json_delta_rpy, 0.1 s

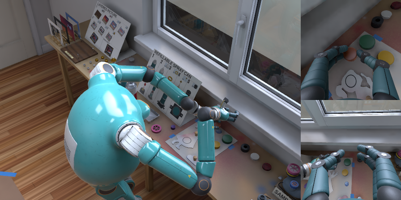R 553 -166 307, 81 29 -51, 34 -94 0, 30, tips 0 -24 146, 12 23 146, -12 23 147. L 591 -24 71, 68 -30 -67, -52 -83 -17, 25, tips 0 22 146, 12 -15 145, -12 -24 147. Base. Camera -293 -1191 1562, 28 68 -68, 92 -39 -1

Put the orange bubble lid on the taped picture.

{"left": {"position": {"x": 1.1, "y": 0.2, "z": -3.1}, "grip": 0.08}}
